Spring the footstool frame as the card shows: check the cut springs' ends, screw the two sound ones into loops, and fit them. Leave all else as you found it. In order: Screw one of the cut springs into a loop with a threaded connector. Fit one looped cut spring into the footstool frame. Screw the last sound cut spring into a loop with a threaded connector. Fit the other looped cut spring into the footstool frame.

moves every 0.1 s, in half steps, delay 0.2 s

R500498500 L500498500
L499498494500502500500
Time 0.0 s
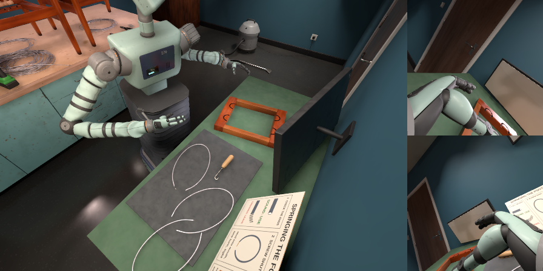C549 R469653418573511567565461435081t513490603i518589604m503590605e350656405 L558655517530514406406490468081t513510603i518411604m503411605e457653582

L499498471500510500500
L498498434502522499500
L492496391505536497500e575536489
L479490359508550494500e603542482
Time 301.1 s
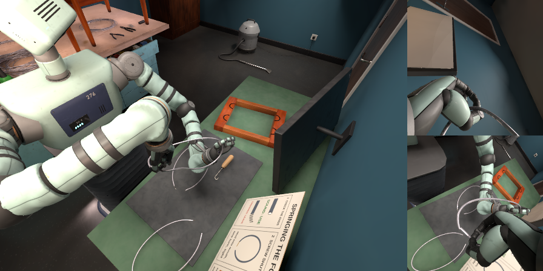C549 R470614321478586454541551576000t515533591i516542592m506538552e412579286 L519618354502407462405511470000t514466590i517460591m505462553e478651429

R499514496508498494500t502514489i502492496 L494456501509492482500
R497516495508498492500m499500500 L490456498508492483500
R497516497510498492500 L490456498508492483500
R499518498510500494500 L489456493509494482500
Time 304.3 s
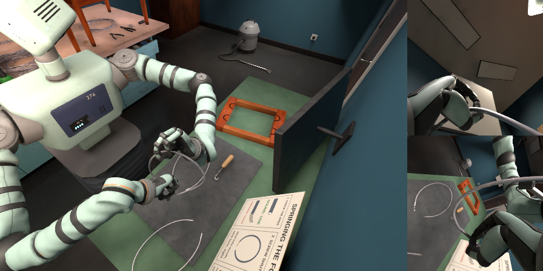C549 R477642317537593493553485584000t515532591i516543592m505538552e387628274 L473580311438478425486597482000t514466590i517460591m505462553e496603410

hold
hold
hold
hold
hold
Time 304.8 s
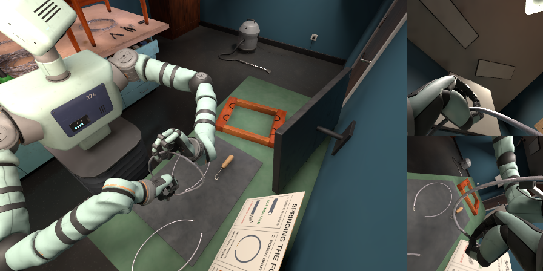C549 R477642318537593493553485584000t515532591i516543592m505538552e387628274 L473580311438478425487598483000t514466590i517460591m505462553e496603410

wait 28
R500498502493502504500
R500498502487506509500
R499498504487506509500
R499496504486506509500
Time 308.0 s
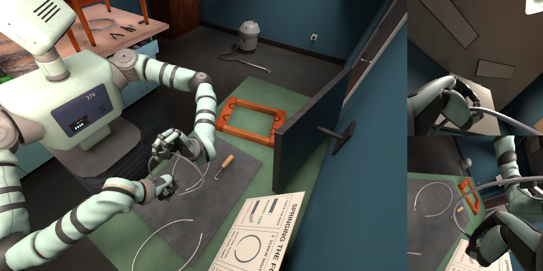C549 R477642317535593491553488584000t515532591i516543592m505538552e388627274 L473580311438478425487598483000t514466590i517460591m505462553e496603410

R499496504486506509500
R499498504487506509500
R498496501492504506500
R498496501t501511492i501493496
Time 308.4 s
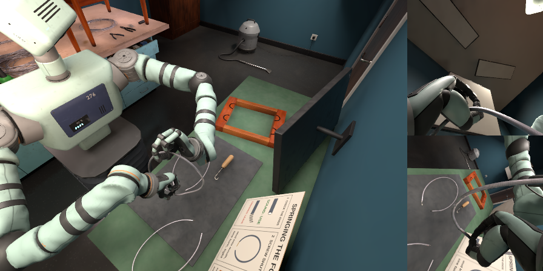C549 R477643317528594479558501582000t515532591i516543592m505538552e392622274 L473580311438478425487598483000t514466590i517460591m505462553e496603410

Rt500504498i500498499
Rt500499500i499500500
Rt500499500i498501500
Rt500498500i499502500
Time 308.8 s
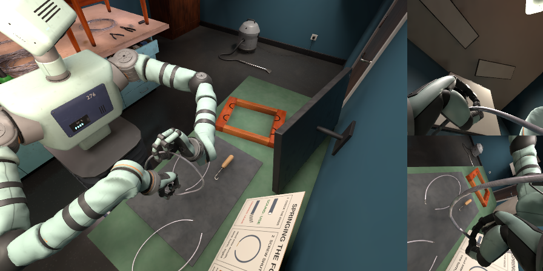C549 R477643317525594476559505580000t515532591i519543593m505538552e394620274 L473580311438478425487598483000t514466590i517460591m505462553e496603410

Rt500497500i499503500
Rt500494500i499507500m500499502
Rt500490500i498513499m500499505
Ri499511499m500498506
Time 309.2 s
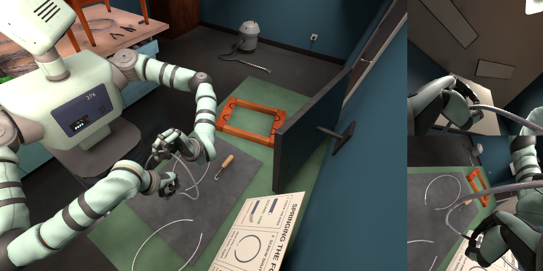C549 R477643317525594476559505580000t515530591i516545593m505538552e394620274 L473580311438478425487598483000t514466590i517460591m505462553e496603410

Rt499496500i499506499m500499506
Rm500500505
Rm500501504
hold
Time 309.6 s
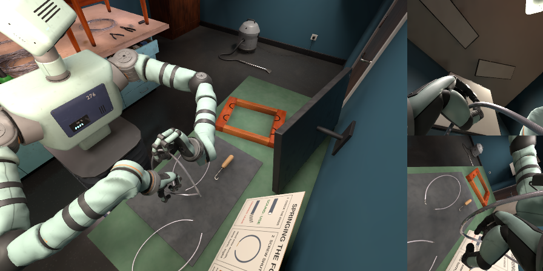C549 R477643317525594476559505580013t515521591i514557592m505536558e394620274 L473580311438478425487598483000t514466590i517460591m505462553e496603410

hold
hold
hold
hold
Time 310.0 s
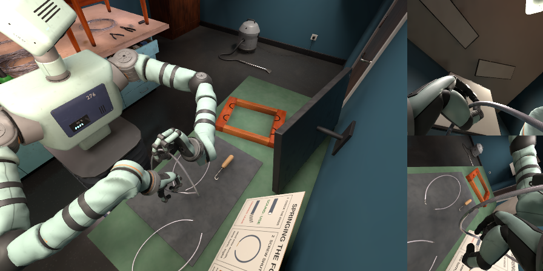C549 R477643317525594476559505580013t514522591i514557592m505537562e394620274 L473580311438478425487598483000t514466590i517460591m505462553e496603410

hold
hold
hold
hold
hold
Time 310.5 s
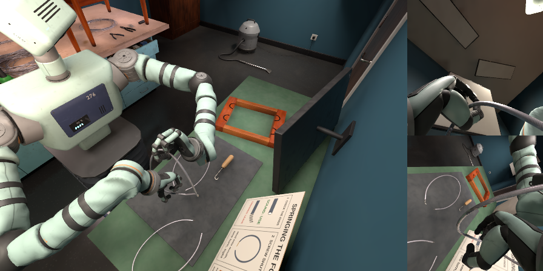C549 R477643317525594476559505580013t514522591i514557592m505537562e394620274 L473580311438478425487598483000t514466590i517460591m505462553e496603410

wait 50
R513494499511494497500 L500500502
R526488496524488494500 L502500500
R517482488531486493500
R501478480531486491500 L496496501
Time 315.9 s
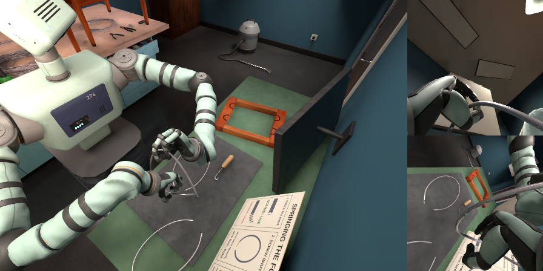C549 R479642317526594480558502582013t514522591i514557592m505537562e394621274 L473580311438478425487598483000t514466590i517460591m505462553e496603410

R486474474530486489500 L491492504
R474470471528486488500 L488490505500502500500
R470472472524484485500 L486488505500506500500
R469474474524484485500 L486488505500508500500
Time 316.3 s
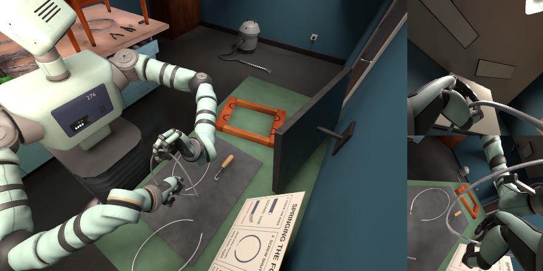C549 R480638314533594505548478585013t514522591i514557592m505537562e390626274 L473580311438478425487598483000t514466590i517460591m505462553e496603410

R469476476527484484500 L486486505498508500500
R470478478525484483500 L485486504498510500500
R471480483525484483500 L482484506500510500500
R473484485525484483500 L480482507500512500500
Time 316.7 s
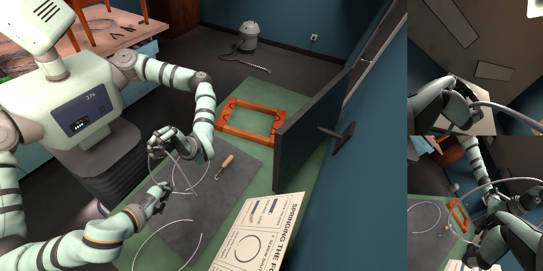C549 R474632308542586528533457584013t514522591i514557592m505537562e383631273 L470578312434478428486598483000t514466590i517460591m505462553e496602409

R476488488527486484500 L480482507500512500500
R479490493526488486500 L480480507500512500500
R482492498526488486500 L477480509500514500500
R484494498527488484500 L475480508500514500500
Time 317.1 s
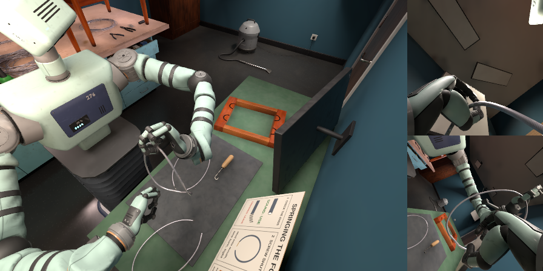C549 R468628305548573549517437576013t514522591i514557592m505537562e379636274 L466575313428478434484598485000t514466590i517460591m505462553e496600408

R485496501529490484500 L475478508500514500500
R485500503529492484500 L475476508500516500500
R483500504527492482500 L475478508498516500500
R482502506527494482500 L475478508498516500500
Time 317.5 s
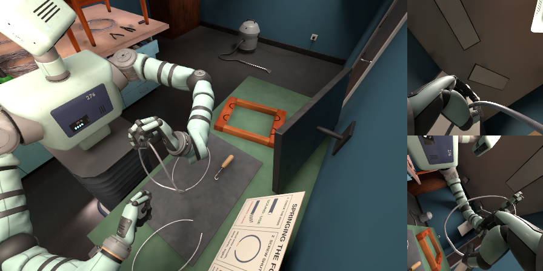C549 R465627304551554567503421562013t514522591i514557592m505537562e378642278 L461571314422478442482598487000t514466590i517460591m505462553e495598406

R482504506527498482500 L475478508500514498500
R482502506528498480500 L475480510500514498500
R482502508528498480500 L477480511500514500500
R482504508528500480500e501534539 L477480509500514500500
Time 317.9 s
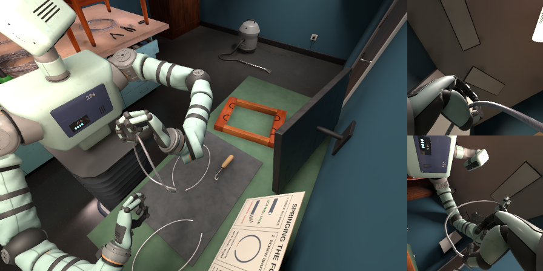C549 R461627305554531578489411544013t514522591i514557592m505537562e376649284 L456566316415478452481598489000t514466590i517460591m505462553e494596404

R482506508526500479500e502532542 L478480507500514500500
R481506510526500479500 L480480507500512500500
R485504511526498478500 L482482508500510500500
R489504512524496477500 L482484508500508500500
